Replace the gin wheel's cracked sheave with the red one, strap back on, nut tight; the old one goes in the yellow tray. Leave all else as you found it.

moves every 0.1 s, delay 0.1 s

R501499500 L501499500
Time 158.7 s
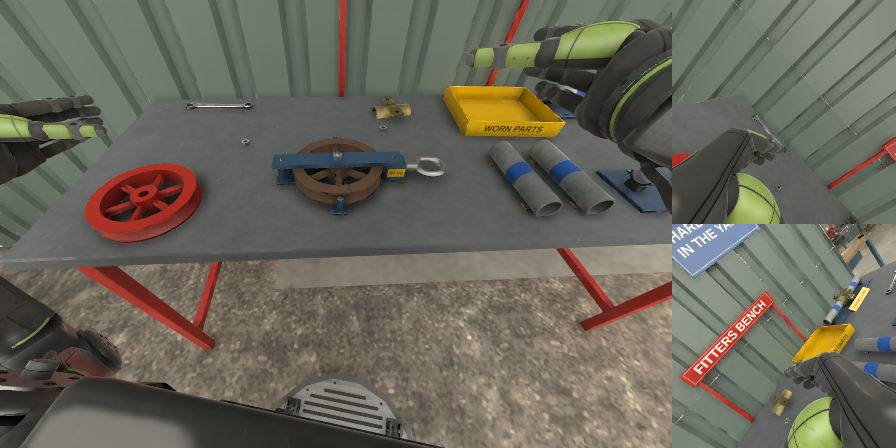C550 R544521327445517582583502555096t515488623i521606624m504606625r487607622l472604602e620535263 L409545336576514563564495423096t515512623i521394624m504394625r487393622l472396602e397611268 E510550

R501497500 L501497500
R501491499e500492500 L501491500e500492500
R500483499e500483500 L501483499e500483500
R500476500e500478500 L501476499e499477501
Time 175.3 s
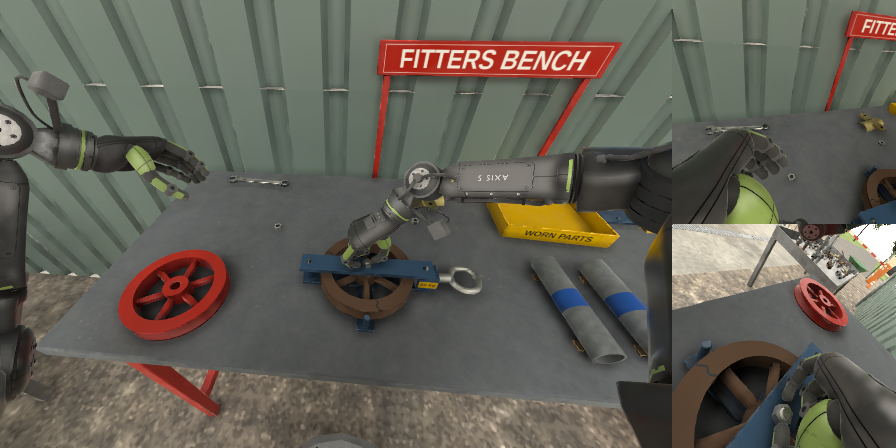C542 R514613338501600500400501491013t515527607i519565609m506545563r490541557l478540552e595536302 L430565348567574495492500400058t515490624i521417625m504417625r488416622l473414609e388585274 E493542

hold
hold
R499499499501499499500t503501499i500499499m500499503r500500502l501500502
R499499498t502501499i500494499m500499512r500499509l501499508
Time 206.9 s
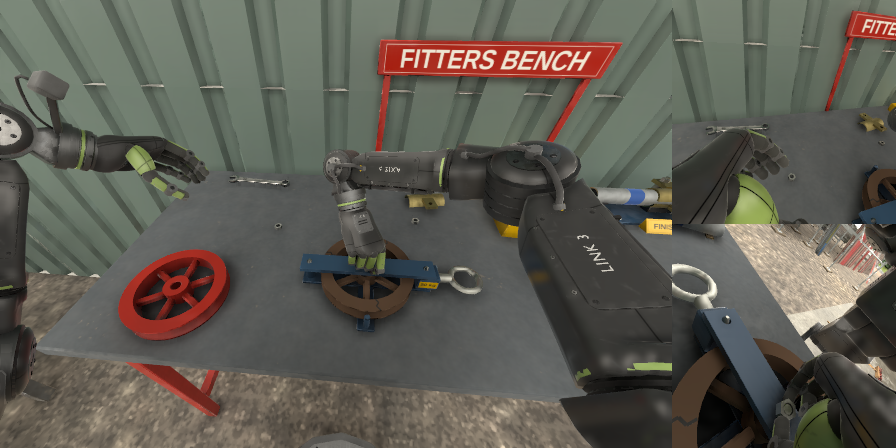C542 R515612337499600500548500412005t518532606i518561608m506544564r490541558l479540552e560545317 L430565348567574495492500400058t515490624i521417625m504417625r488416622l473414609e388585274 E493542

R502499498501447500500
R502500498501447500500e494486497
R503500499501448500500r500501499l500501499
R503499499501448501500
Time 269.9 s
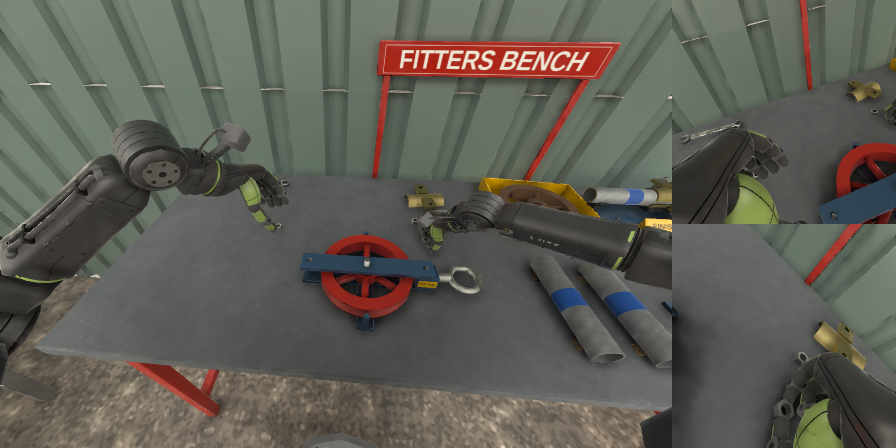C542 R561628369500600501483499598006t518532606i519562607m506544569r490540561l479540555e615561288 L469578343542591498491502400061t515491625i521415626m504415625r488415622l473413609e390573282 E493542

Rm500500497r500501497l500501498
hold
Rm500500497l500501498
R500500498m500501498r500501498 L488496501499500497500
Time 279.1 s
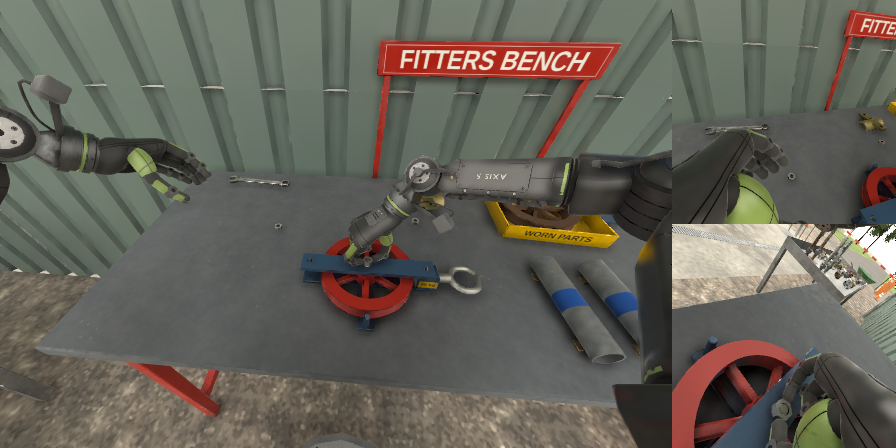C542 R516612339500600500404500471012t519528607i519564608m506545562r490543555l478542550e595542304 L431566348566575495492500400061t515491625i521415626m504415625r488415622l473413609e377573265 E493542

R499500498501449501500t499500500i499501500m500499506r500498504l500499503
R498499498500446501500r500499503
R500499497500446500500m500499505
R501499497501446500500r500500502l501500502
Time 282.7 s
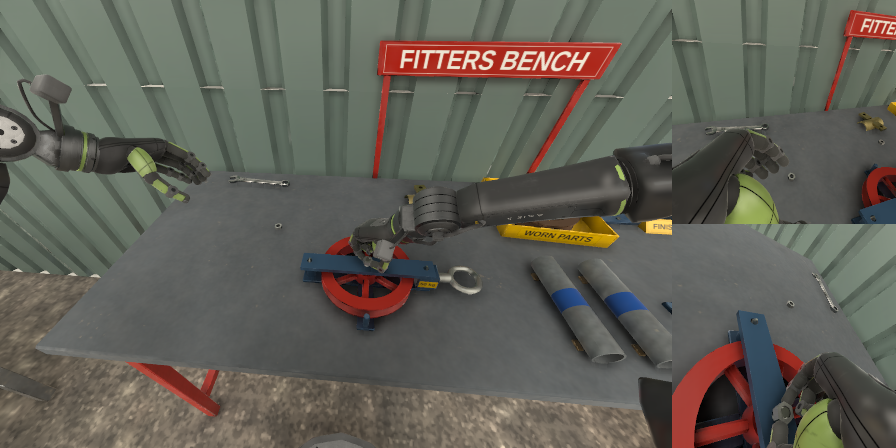C542 R516611339500600499432501573008t518528606i518559609m506543574r490541566l479539560e599531298 L431566348567575495492500400061t515491625i521415626m504415625r488415622l473413609e377573265 E493542

R503499498500544499500t500507498i501495497m500500498r500500498l500500498
R502499498501550499500t501511496i502491494m500500497r500500497
R501499498501553499500t501511496i502489494m500500497l501500497
R500499498501554499500m500500497r500500497
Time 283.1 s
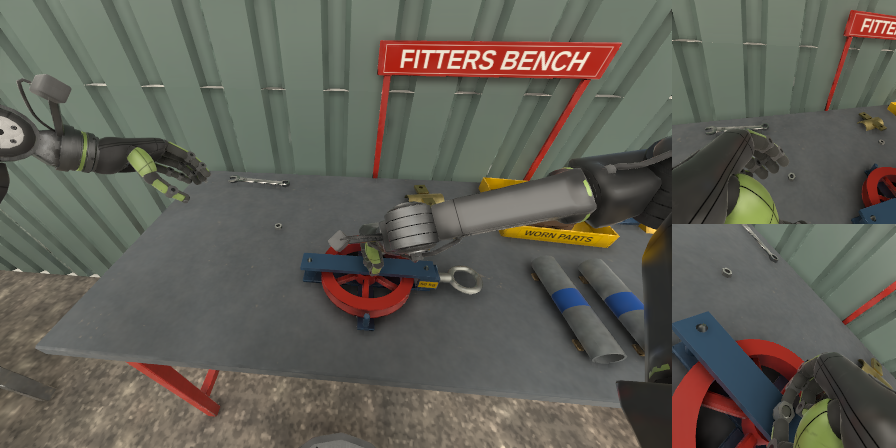C542 R516611338500600499491501600006t518530606i519559608m506543572r490541564l479539558e593537304 L431566348566575495492500400061t515491625i521415626m504415625r488415622l473413609e377573265 E493542

R500499499500554499500m500500497r500500497l501501497
R500499499500554499500m500500497
R499499499500555499500m500500497r500500497l500500498e453497513
R499499499499555499500m500500497l500500498e454487507
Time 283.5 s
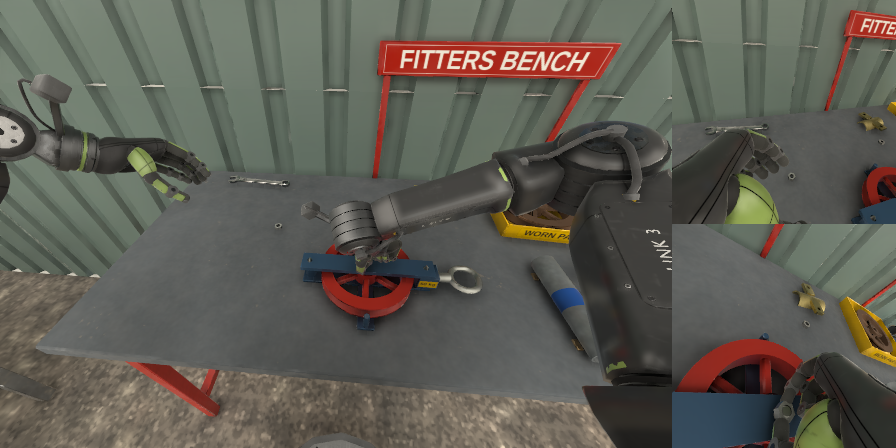C542 R516612338500600500572500569005t517531607i520559608m506543568r490540560l479540555e569537314 L431566348566575495492500400061t515491625i521415626m504415625r488415622l473413609e377573265 E493542

R499499499499555499500e458486503
R499499499500555499500t502508495m500500497r500501498l500501498e465490501
R499499500500554500500e474497501
R499499500500555500500
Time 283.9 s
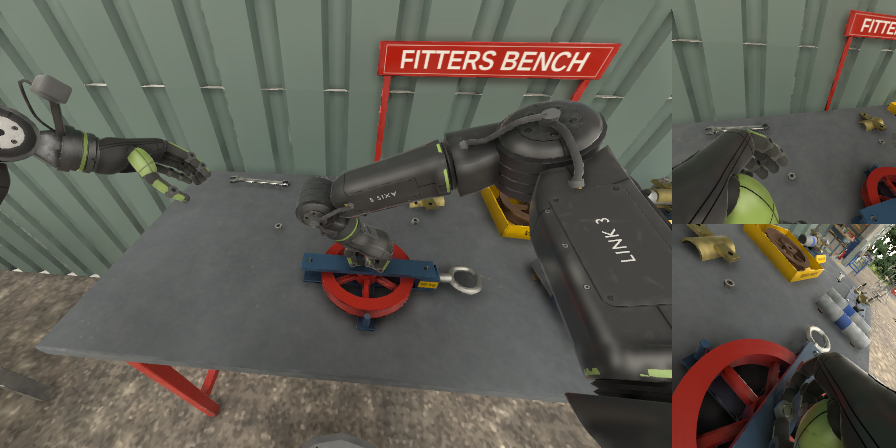C542 R516612337500600500600500495005t517532606i519560608m506543564r490541558l479541552e555534315 L431566348567574495492500400061t515491625i521415626m504415625r488415622l473413609e377573265 E493542

R499499500499555500500m500501499r500501499l500501499
R499499501499555501500
R499499501500554501500
R499498501500554501500m500501499r499501499
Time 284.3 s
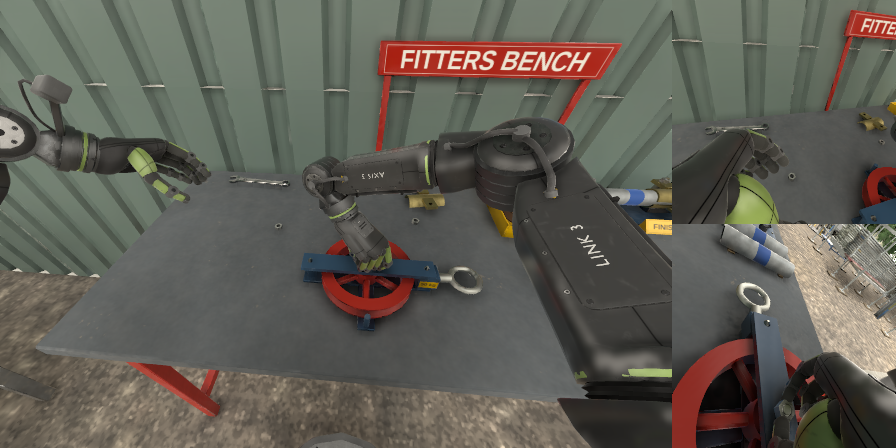C542 R515612337501600500566500425005t518532606i519560609m506544563r490542557l478542551e555540317 L431566348567575495492500400061t515491625i521415626m504415625r488415622l473413609e377573265 E493542

R500498502500555501500e519505500
R500498502500555500500
R500498502500555500500e535507496
R501498502500555501500
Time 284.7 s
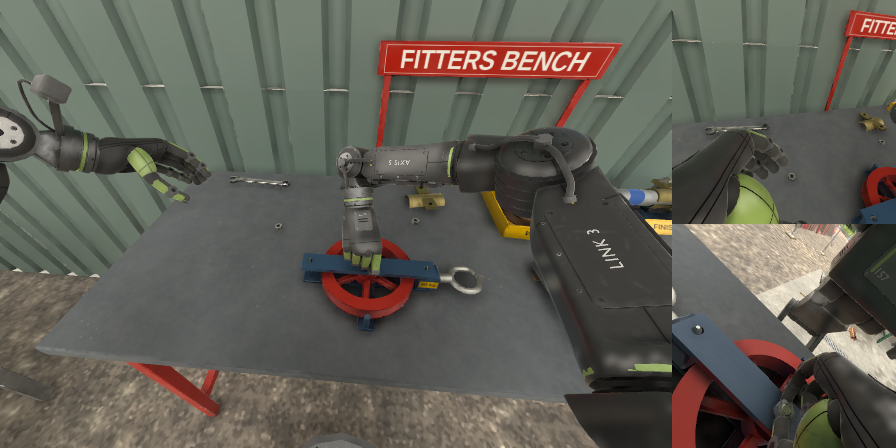C542 R515612338501600500502500400005t518532606i520560609m506545562r490543556l478542551e562541316 L431566348567574495492500400061t515491625i521415626m504415625r488415622l473413609e377573265 E493542

R502498502500555501500
R501498501500555500500
R501499501500555500500e542489481
R502499500500555500500
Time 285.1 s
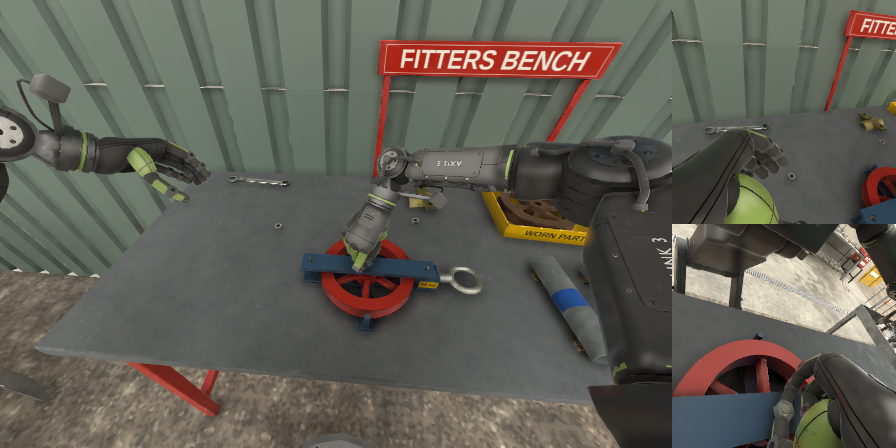C542 R515612338501600500422501438005t518532606i520560608m506545562r490543556l478542551e585540309 L431566348567574495492500400061t515491625i521415626m504415625r488415622l473413609e377573265 E493542

R502499500500544500500
R501498499500523501500
hold
R500499499500501500500
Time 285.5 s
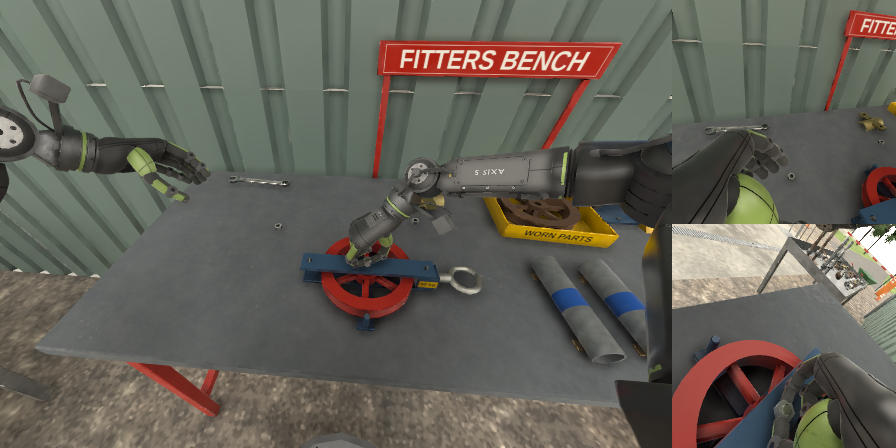C542 R515612339500600500404500474005t518532606i519560609m506545562r490543556l478542551e593536304 L431566348567575495492500400061t515491625i521415626m504415625r488415622l473413609e377573265 E493542

hold
hold
Rt501504499i500493497
Rt500501500i500499500
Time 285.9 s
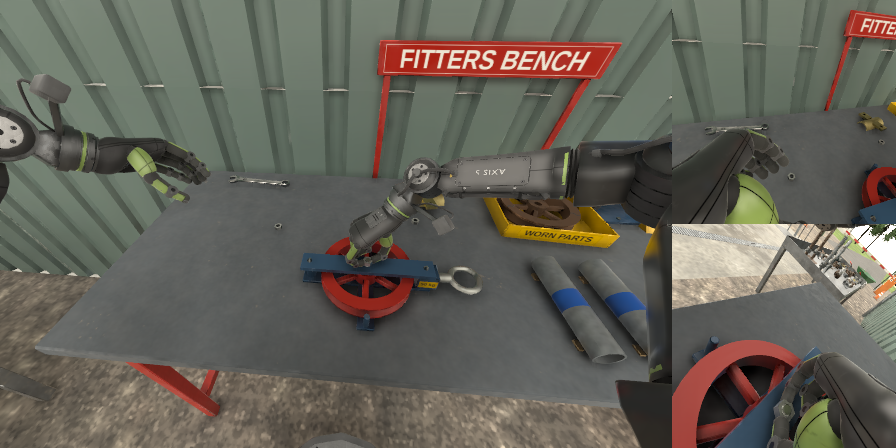C542 R515612339500600500404500474006t518532606i519560609m506545562r490543556l478542551e593536304 L431566348566575495492500400061t515491625i521415626m504415625r488415622l473413609e377573265 E493542

Rt500498500i500502500
R500499499500496500500t500496501i501504500
R500499499501478500500t500495499i500504499
R501499499501458500500
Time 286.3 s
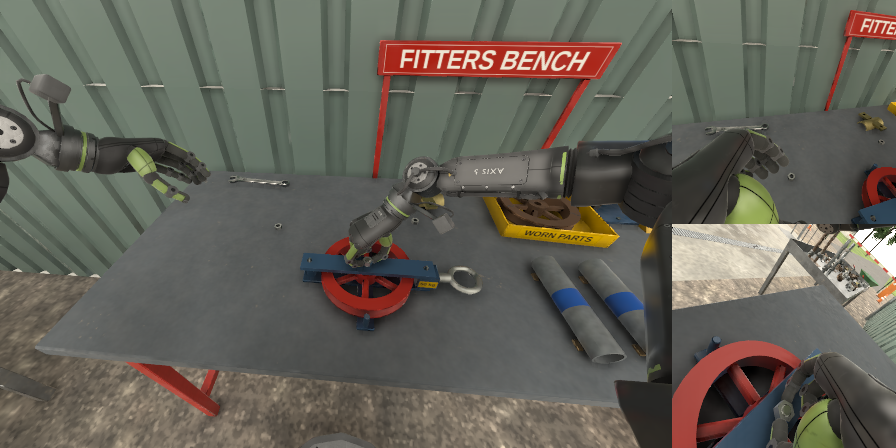C542 R515612339500600500405500468010t518529607i519563609m506545562r490543556l478542551e592536305 L431566348566575495492500400061t515491625i521415626m504415625r488415622l473413609e377573265 E493542

R500499499501447501500t500500499i499503499m500499504r500498502l500499502
R500499499500445501500i499501500m500499506r500498506l500499503
R500499498500446500500t499502500e452505517
R500499497501446500500i499500500m500500506l501498503
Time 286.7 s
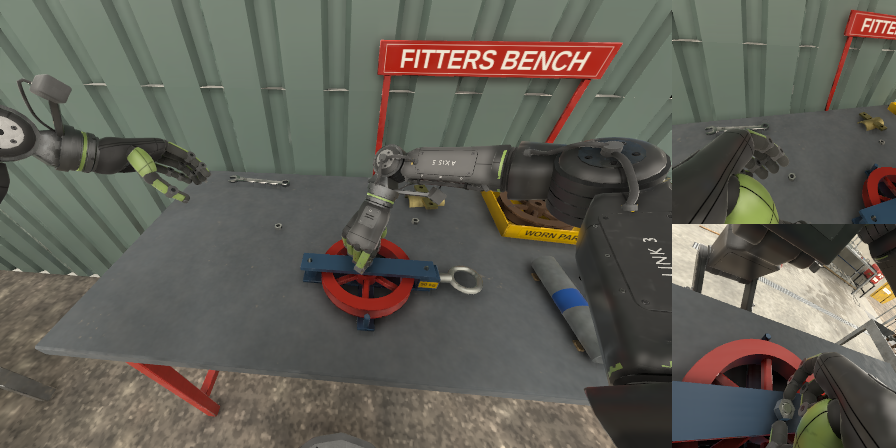C542 R515612338500600500463500407012t518528606i518566608m506544568r490540561l478541554e573542314 L431566348566575495492500400061t515491625i521415626m504415625r488415622l473413609e377573265 E493542

R501499498501446500500m500500506r500500502l501498503
R501499498501446500500r500500502l501499503
R502500498501446500500l501499502
R502500499501446500500m500500501r500500502l500500502e474491501
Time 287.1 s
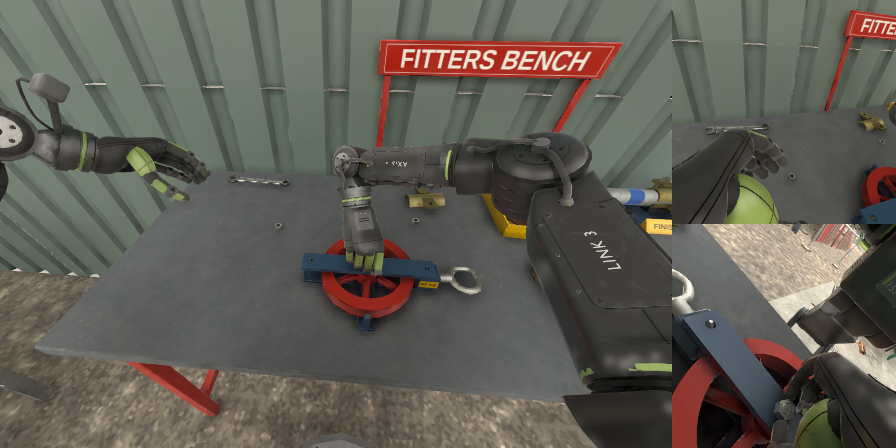C542 R515612338499600500532500405012t517528606i518566608m506544573r490540563l479539557e562543317 L431566348567574495492500400061t515491625i521415626m504415625r488415622l473413609e377572265 E493542

R502499499500446500500r500500502l500500502
R502498498500446500500
R502499498501446500500r500500501
R502499499501446501500e503484496
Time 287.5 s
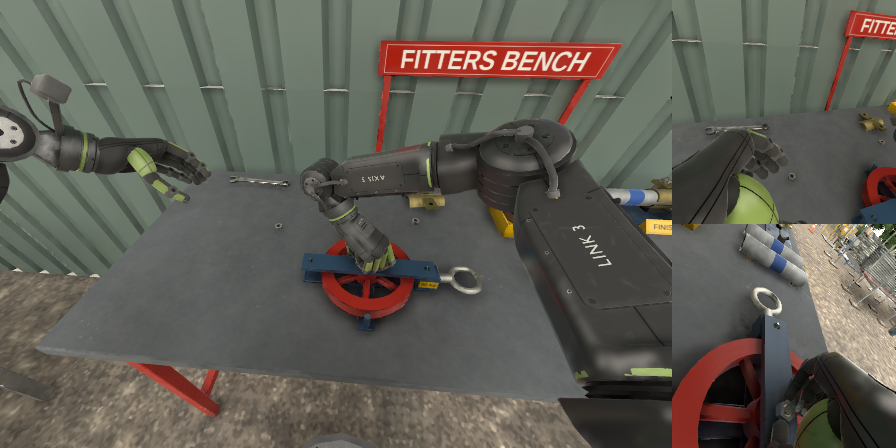C542 R515612337500600500595500468012t517528606i518566608m506544574r490540566l478539559e555537316 L431566348567574495492500400061t515491625i521415626m504415625r488415622l473413609e377573265 E493542

R503500499500447501500
R503499500500447500500
R502499500500446500500
R501499500500446501500e525486492
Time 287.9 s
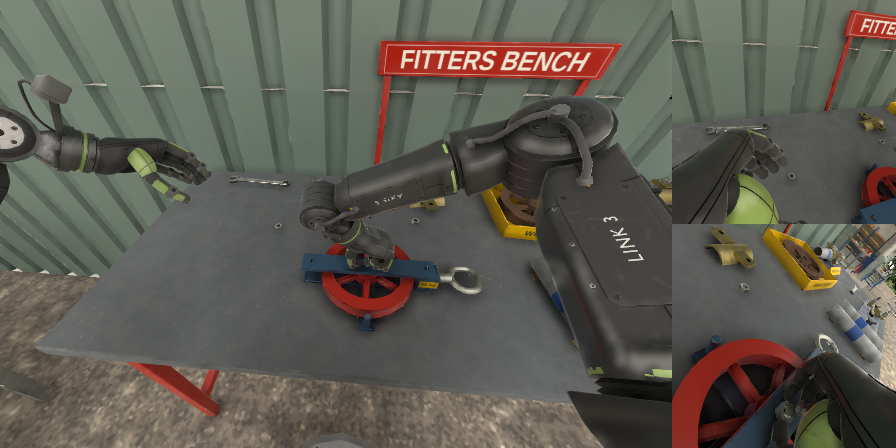C542 R516612338500600500593500537012t517528606i518566608m506544574r490540566l478539559e559532315 L431566348567574495492500400061t515491625i521415626m504415625r488415622l473413609e377573265 E493542

R501499500500447501500
R502499501501447501500
R502500501501446501500e544496485
R502499501500446501500
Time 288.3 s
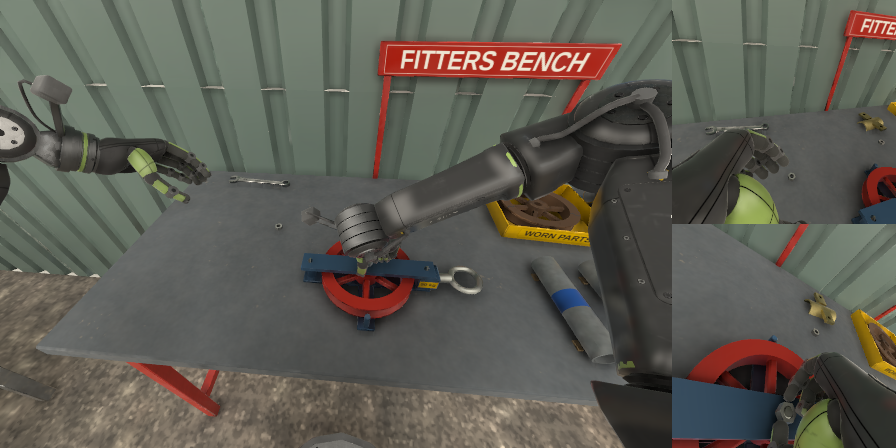C542 R516612338500600500528500596012t517528606i518566608m506544574r490540566l478539559e577527309 L431566348567574495492500400061t515491625i521415626m504415625r488415622l473413609e377573265 E493542

R501499501500447501500
R501499501500447501500e543504478
R501499501500451501500
R500499501500456501500e517492485
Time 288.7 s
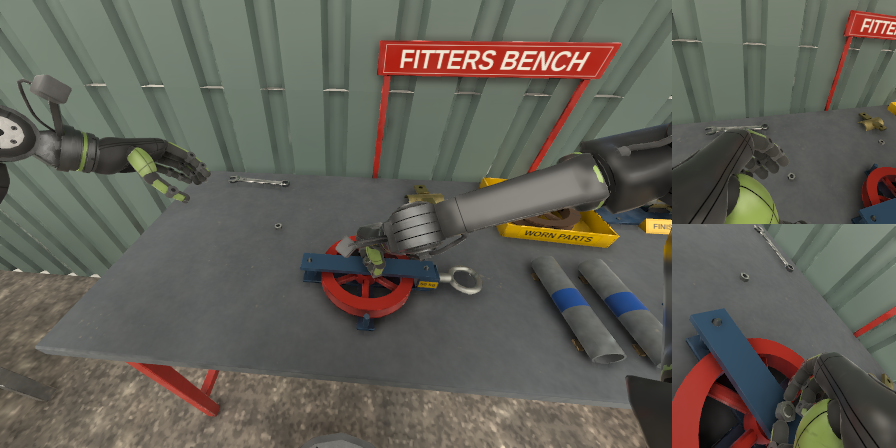C542 R516612338501600499452501588012t517528606i518566608m506544574r490540566l478539559e594528300 L431566348566575495492500400061t515491625i521415626m504415625r488415622l473413609e377573265 E493542

R500499501500467502500e502484491
R500498502500483502500
hold
hold
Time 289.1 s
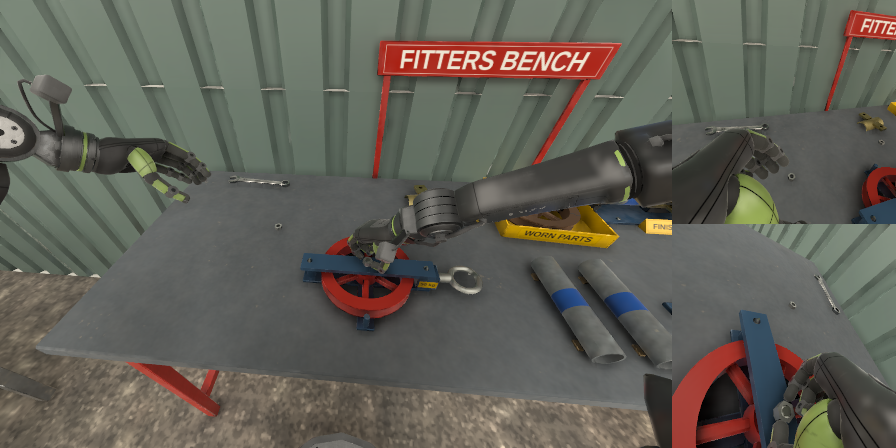C542 R516612339500600500428500569012t517528606i518566608m506544574r490540566l478539559e595523298 L431566348567574495492500400061t515491625i521415626m504415625r488415622l473413609e377573265 E493542

R501499499
Ri500495500
Re502504501
Ri500495500
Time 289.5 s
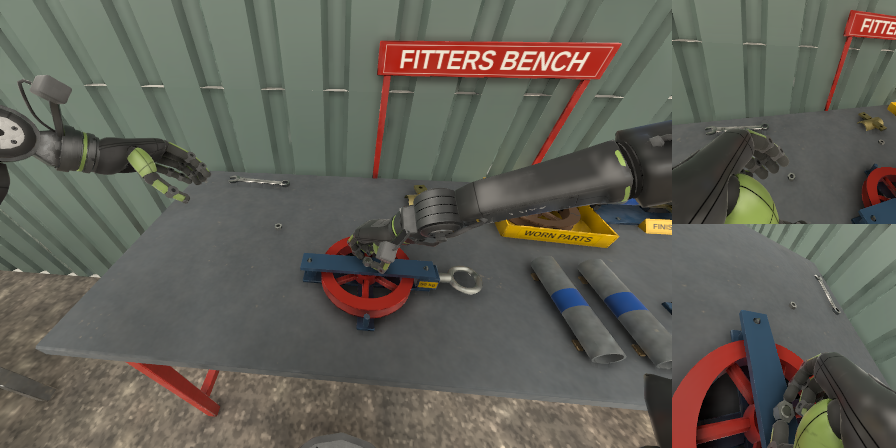C542 R516612339500600499428500569011t517528606i518564608m506544574r490540566l478539559e595524298 L431566348566575495492500400061t515491625i521415626m504415625r488415622l473413609e377573265 E493542

Ri501494500e503508501
R501499499500508499500e507516502
R501499498500524499500i500499499e507529507
R501499498501538499500t501505498i501496497r500500499e499534514
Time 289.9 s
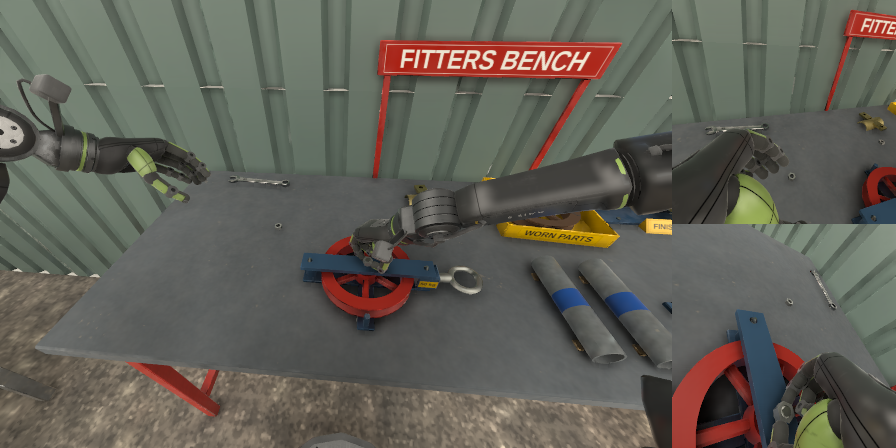C542 R516612339501600499435501576009t517528606i518560609m506544574r490540566l478539559e597527298 L431566348566575495492500400061t515491625i521415626m504415625r488415622l473413609e377573265 E493542

R502499499501548500500t501509497i501492495m500500497r500500497l501501498
R501499499501552500500t501511496i502489494
R500499499500554499500m500500497r500500497l501501497
R500499499500555499500t501511495i502488494m500500497r500500497
